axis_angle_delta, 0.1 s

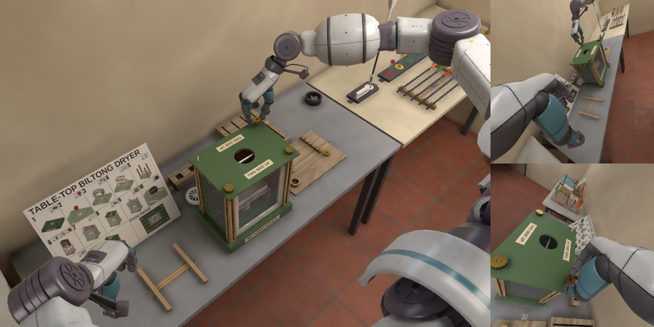R 756 -115 312, -1 0 -100, 26 97 0, 10, tips 22 35 153, 24 76 155, 9 56 78. L 458 520 439, 0 0 -100, -70 71 0, 77, tips 21 -9 154, 30 -106 155, 6 -107 154. Base. Camera 11 572 1241, 50 -43 -75, -65 -76 0

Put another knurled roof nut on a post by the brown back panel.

right position: 0.0 0.0 -0.5; gripper: 0.0; thumb: 0.2 0.9 -0.2; index: 0.1 -0.9 -0.2; middle: 0.0 0.0 0.0
left position: 0.0 0.0 0.0; thumb: 0.0 0.0 0.0; index: 0.0 0.0 0.0; middle: 0.0 0.0 0.0
base: 0.0 0.0 0.0
